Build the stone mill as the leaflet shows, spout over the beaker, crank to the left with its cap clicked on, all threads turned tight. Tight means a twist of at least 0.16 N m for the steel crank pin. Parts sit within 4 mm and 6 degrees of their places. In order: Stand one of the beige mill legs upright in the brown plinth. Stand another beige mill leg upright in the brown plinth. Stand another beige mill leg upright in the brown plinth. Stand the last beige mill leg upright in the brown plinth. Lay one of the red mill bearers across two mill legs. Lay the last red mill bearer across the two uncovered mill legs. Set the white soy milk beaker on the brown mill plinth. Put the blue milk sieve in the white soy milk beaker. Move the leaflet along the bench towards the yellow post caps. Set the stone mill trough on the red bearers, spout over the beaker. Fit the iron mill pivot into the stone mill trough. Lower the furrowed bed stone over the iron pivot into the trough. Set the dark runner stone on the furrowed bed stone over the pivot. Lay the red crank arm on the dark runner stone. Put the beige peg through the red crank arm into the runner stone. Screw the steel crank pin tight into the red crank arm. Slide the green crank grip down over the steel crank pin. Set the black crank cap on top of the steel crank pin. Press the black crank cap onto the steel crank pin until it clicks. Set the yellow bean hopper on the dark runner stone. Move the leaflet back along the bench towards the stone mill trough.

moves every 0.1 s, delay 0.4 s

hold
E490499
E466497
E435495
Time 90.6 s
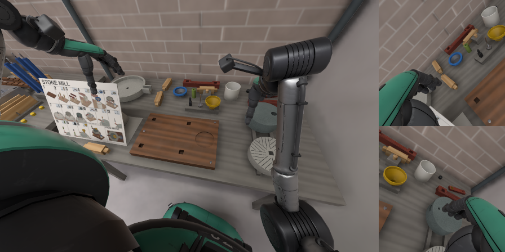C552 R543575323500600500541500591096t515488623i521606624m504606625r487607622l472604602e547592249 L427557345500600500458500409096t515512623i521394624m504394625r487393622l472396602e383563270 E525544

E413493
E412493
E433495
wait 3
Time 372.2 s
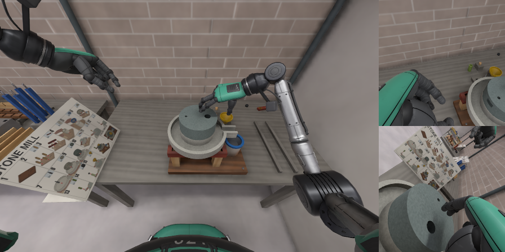C547 R524584348480594526402480498096t515488623i523606624m507606626r490540566l479539559e581587274 L440551340558581492499490400013t515473624i515432625m507457574r490460566l478461559e377556255 E500542

L483500494511508512500
L484500494510508512500
L484501494510508512500
L485502494510507512500
L485504494509507512500
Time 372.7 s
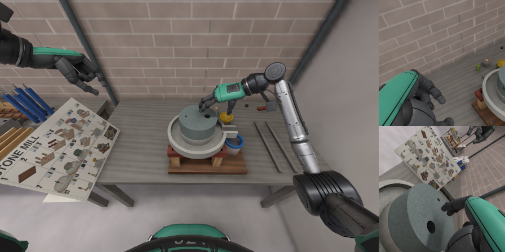C547 R524584348480594526402480498096t515488623i523606624m507606626r490540566l479539559e581587274 L429551337540592503484510402013t515473624i515432625m507457574r490460566l478461559e373552246 E500542

L486504495509507512500
L488505495507506511500
L491504496506504508500
L495502498503503505500
L498501499501501502500
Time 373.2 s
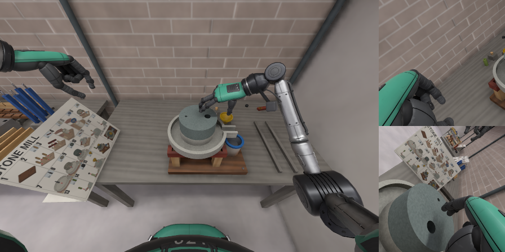C547 R524584348480594526402480498096t515488623i523606624m507606626r490540566l479539559e581587274 L421552335522596516468523408013t515473624i515432625m507457574r490460566l478461559e373556240 E500542

L500500500
hold
hold
hold
B501497501
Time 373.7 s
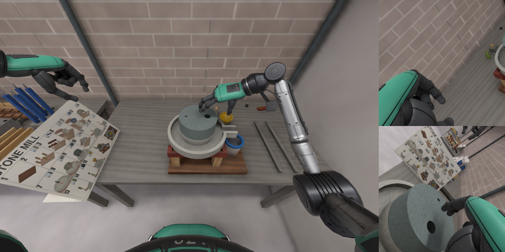C547 R524584348480594526402480498096t515488623i523606624m507606626r490540566l479539559e581587274 L416553334511597523458526413013t515473624i515432625m507457574r490460566l478461559e375561238 E500542

B502490504
B504479509
B507467514
B510456518
B512448522
B514441525
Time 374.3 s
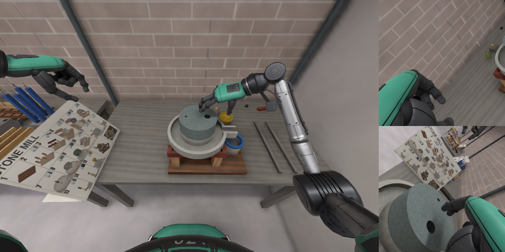C547 R524584348480594526402480498096t515488623i523606624m507606626r490540566l479539559e582587274 L416554334512597523459526413013t515473624i515432625m507457574r490460566l478461559e376561238 E500542

B515436527
B516432529
B516431530
B517430530
B516431529
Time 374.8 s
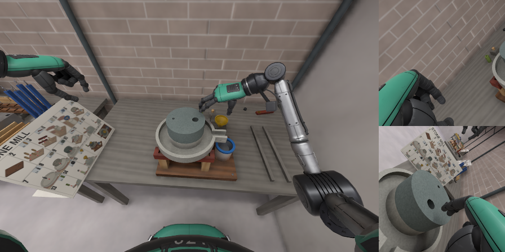C547 R524584348480594526402480498096t515488623i523606624m507606626r490540566l479539559e581587274 L416553334511597523459526413013t515473624i515432625m507457574r490460566l478461559e375562238 E500542

B515435527
B514441525
B512448522
B510455519
B507465515
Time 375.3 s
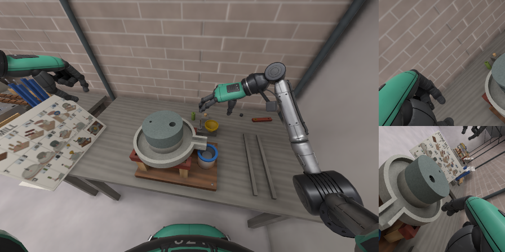C547 R524584348480594526402480498096t515488623i523606624m507606626r490540566l479539559e581587274 L416553334511597523459526413013t515473624i515432625m507457574r490460566l478461559e375561238 E500542

B505476510
B503488505
hold
hold
hold
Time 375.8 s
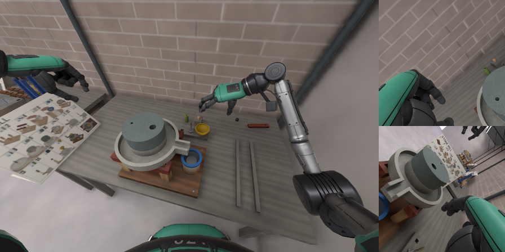C547 R524584348480594526402480498096t515488623i523606624m507606626r490540566l479539559e580587274 L416553334511597523459526413013t515473624i515432625m507457574r490460566l478461559e374561238 E500542

hold
hold
hold
hold
hold
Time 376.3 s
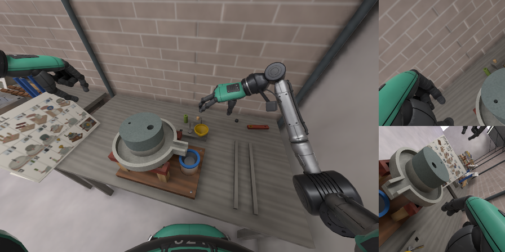C547 R524584348480594526402480498096t515488623i523606624m507606626r490540566l479539559e582587274 L416554334511597523459526413013t515473624i515432625m507457574r490460566l478461559e376561238 E500542

hold
R500501500 L500500500
R501505500e504503500 L501505500e501508502
R500512500e507510501 L501512501e502518504
R500520500e509518502 L500521501e503527506
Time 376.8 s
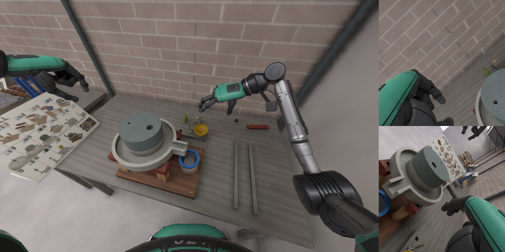C547 R524584348480594526402480498096t515488623i523606624m507606626r490540566l479539559e581587274 L416554334511597523459526413013t515473624i515432625m507457574r490460566l478461559e375561238 E500542

R500526501499500500500e508523502 L499526501499500500500e503532506
R500530501e508525501 L500530501e505536505
R500527501e507524501 L500526501e504533505
R500523500e506523502 L500523500e503530505
R500521500e506523503 L500521499e502527505
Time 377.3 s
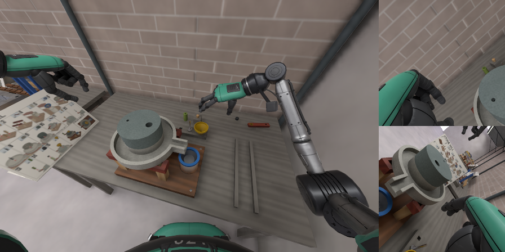C548 R524584347480594526402480498096t515488623i523606624m507606626r490540566l479539559e583586273 L416554333511597523459526413013t515473624i515432625m507457574r490460566l478461559e376563238 E500542

R500521500e506523503 L500521500e502528505
R500520500e505523504 L500520500e501526506
R500520500e505523504 L500520500e501527506
R500521500e506524504 L501521500e502528506
R500521500e507523504 L501521499e502528507
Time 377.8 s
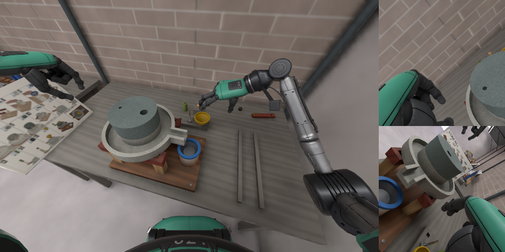C550 R524585342480595525402480498096t515488623i523606624m507606626r490540566l479539559e586587269 L416555328511597522459525412013t515473624i515432625m507457574r490460566l478461559e377568236 E500542

R500520499e507523505 L500520499e502528507
R500518499e508522506 L500518499e501528508
R500513499e508521508 L500513499e499525510
R500506499501500500500e507513507 L500506498501500500500e499517508
R500499499e505504503 Le500507504
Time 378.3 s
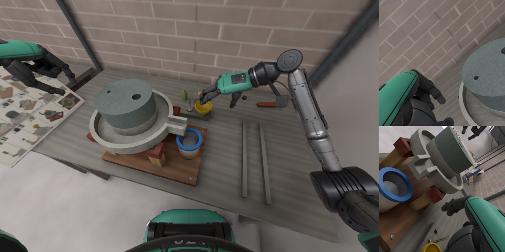C554 R524583336480595525402480498096t515488623i523606624m507606626r490540566l479539559e589584264 L416552322511597522459525412013t515473624i515432625m507457574r490460566l478461559e378567233 E500542

hold
R500499499
hold
hold
hold
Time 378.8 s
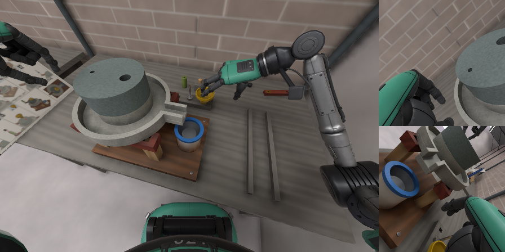C557 R524577330480595526402480498096t515488623i523606624m507606626r490540566l479539559e593580262 L416546316511597523459526413013t515473624i515432625m507457574r490460566l478461559e378566231 E500542

hold
hold
hold
R509506507498506500500t500508501i500492501m500497499
R519511514497513500500t500514501i500486501m500491499
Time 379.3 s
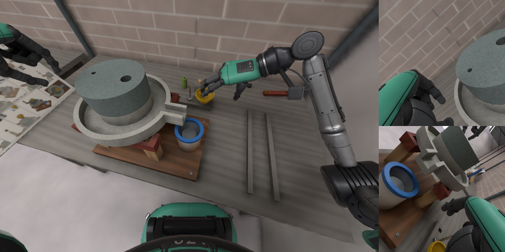C556 R524577331480594526402480498096t515488623i523606624m507606626r490540566l479539559e593580262 L416546316511597523459526413013t515473624i515432625m507457574r490460566l478461559e379566231 E500542

R527514519496518500500t500515501i500485501m500489500
R531513520495519500500t500513500i500487500m500487500
R533512521495520501500t500513500i500487500m500487500
R534512521496520501500t500514500i500488500m500488500
R535512521496520500500t500512500i500489500m500488500
R535512521496519500500t500504500i500495500m500488500
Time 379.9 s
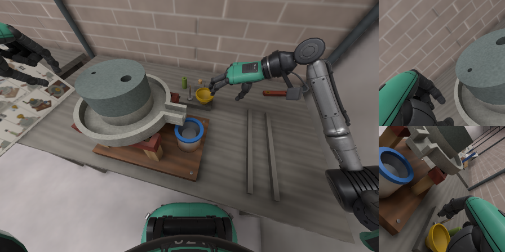C556 R532581336485596525403480516077t515502624i523591625m507597625r490540566l479539559e595580260 L416546316511597523459526413013t515473624i515432625m507457574r490460566l478461559e379566231 E500542

R535512522495519500500t500502500i500496500m500495500
R534512522495519500500t500502500m500495500
R534511522496520500500t500507499i500496499m500497499l500500499
R534512521496520500500t500501500i500499500m500498500l500499500
R535512521496520500500t500505500i500497500m500497500
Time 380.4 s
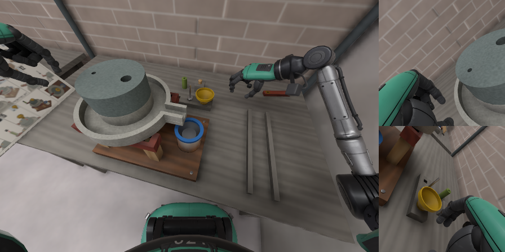C556 R549587347491597521415482549045t515517624i523576625m507577625r490540566l479539559e598580256 L416546316511597523459526413013t515473624i515432625m507457574r490460566l478461559e379566231 E500542

R535512522496520500500t500498501i500501501m500500501l500500501
R535512522496519500500t500499500
R534512522496519501500
R534511523496520500500
R534512522495520500500
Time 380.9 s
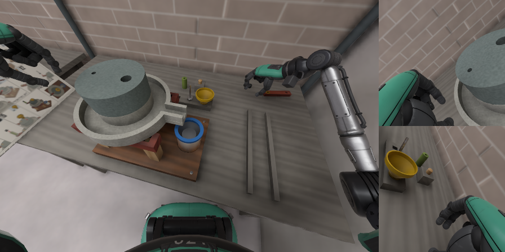C556 R567593358497599515437487577037t515521624i523573625m507574625r490540566l479539559e599578257 L416546316511597523459526413013t515473624i515432625m507457574r490460566l478461559e379566231 E500542

R535511522495520500500
R535512522496519500500
R533511522496519500500
R531511520496517500500
R526508517497515500500
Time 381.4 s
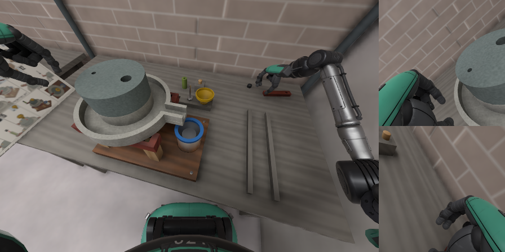C556 R583599368500600508464493593040t515519624i523574626m507574626r490540566l479539560e598575262 L416546316511597523459526413013t515473624i515432625m507457574r490460566l478461559e379566231 E500542

R520506513498512499500
R511503508499507499500
R504501503
hold
hold
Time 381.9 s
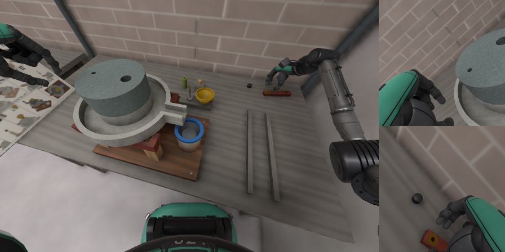C556 R601605378500600499496501600040t515519624i523574626m507574626r490540566l479539560e594570271 L416546316511597523459526413013t515473624i515432625m507457574r490460566l478461559e379566231 E500542

R500513500
R500526500
R500531500
R500523500
R500512500
hold
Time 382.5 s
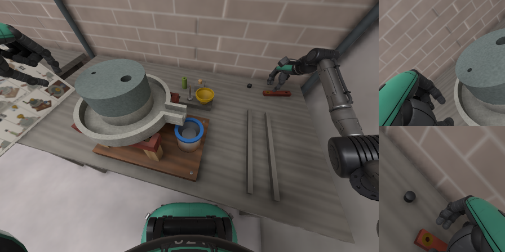C556 R603606380501600499500501600040t515519624i523574626m507574626r490540566l479539560e593568274 L416546316511597523459526413013t515473624i515432625m507457574r490460566l478461559e379566231 E500542

hold
R500501500i501501500
hold
Rt500505500i500494500m500495500
Ri500494500
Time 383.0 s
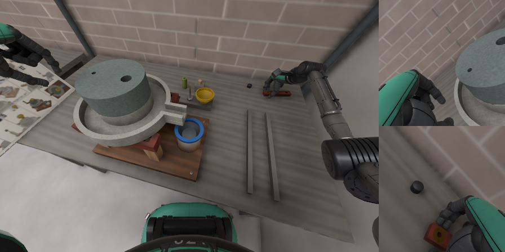C556 R603616380501600499500501600040t515519624i523574626m507574625r490540566l479539560e591570273 L416546316511597523459526413013t515473624i515432625m507457574r490460566l478461559e379566231 E500542

Rm500495500
Rt500504500i500493500m500494500
Rm500495500
Rt500503501i500493500m500494500
Rt500499500i500492499m500499499
Rt500501500i500497499m500498499
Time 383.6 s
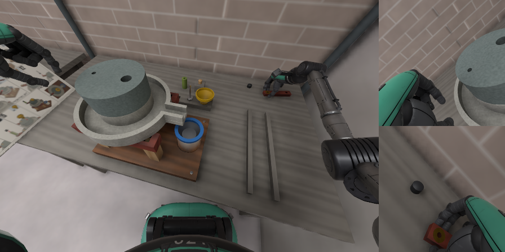C556 R603616380501600499500501600030t515524624i524570626m507569625r490540566l479539560e591570273 L416546316511597523459526413013t515473624i515432625m507457574r490460566l478461559e379566231 E500542

Rt501511497i499494498m499495498r500500499l500500499
Rt502522494i498491497m499490497r500500497l500500497
Rt503528491i498487496m499488495l501500497
Rr500500497
R500496499m500488495r500500497l501501497
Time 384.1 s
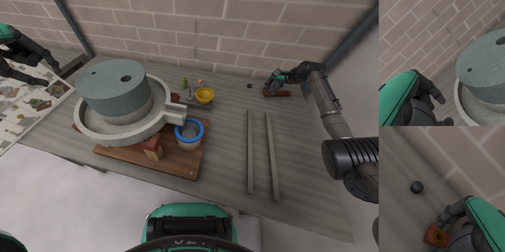C556 R603616380501600499500501600026t515524625i524564626m507565625r490540566l479539560e591570273 L416546316511597523459526413013t515473624i515432625m507457574r490460566l478461559e379567231 E500542

R500488499
R501474500r500500497
R500462501i497487496r500500497l500500498
R500455500
R500453500500500499500
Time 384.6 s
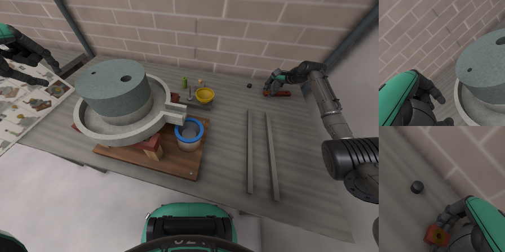C556 R602615380501600499500501600022t515526624i524563626m507564625r490540561l479540556e591570273 L416546316511597523459526413013t515473624i515432625m507457574r490460566l478461559e379566231 E500542

R500457500m499487495r500501498l500501498
R500464500
R500476500
R500488500r499501499l500501499
hold
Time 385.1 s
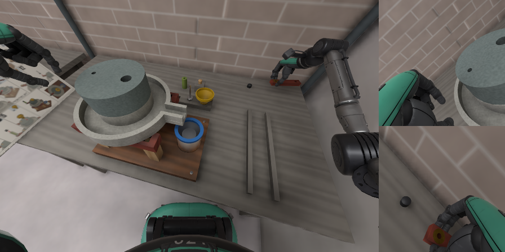C556 R603598380502600499500501600022t515526624i523564626m507564625r490540558l479540553e593566274 L416546316511597523459526413013t515473624i515432625m507457574r490460566l478461559e379566231 E500542

hold
hold
hold
B500502500
B498507500
B496515500
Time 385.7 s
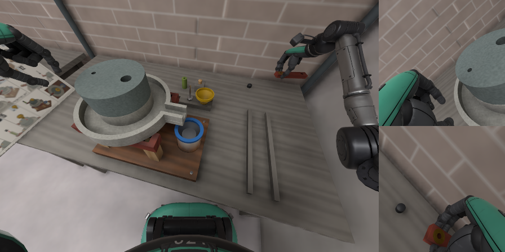C556 R603588380502600499500501600022t515526624i523564626m507564625r490542556l478542551e594562276 L416546316511597523459526413013t515473624i515432625m507457574r490460566l478461559e379566231 E500542

B493523500
B492531500
B490538500
B488545500
L499500500 B486550501
B485554501
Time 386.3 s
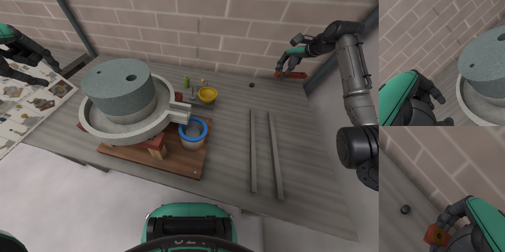C556 R602588380501600499500501600022t515526624i523564626m507564625r490542556l478542551e592562276 L416546316511597523459526413013t515473624i515432625m507457574r490460566l478461559e376566230 E500542

B485557501
B484560500
B484561500
B483561500
B484559501
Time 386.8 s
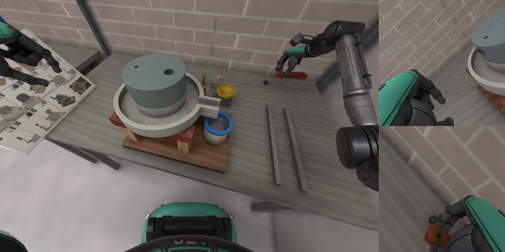C556 R603588380502600499500501600022t515526624i523564626m507564625r490542556l478542551e594562276 L416546316511597523459526413013t515473624i515432625m507457574r490460566l478461559e378566231 E500542

B485556501
B486552501
B487547500
B489542500
Rt502526492i499487496m499487494r500501499 B491535500
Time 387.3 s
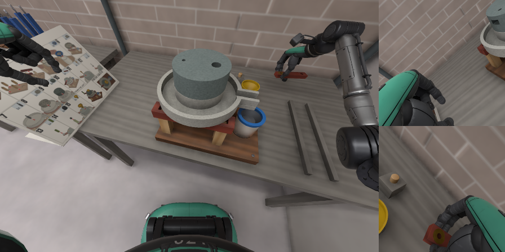C556 R603588380502600499500501600022t515526624i523564626m507564625r490542556l478542551e594562276 L416546316511597523459526413013t515473624i515432625m507457574r490460566l478461559e379566231 E500542

B492528500
B494520500
B497512500
hold
hold
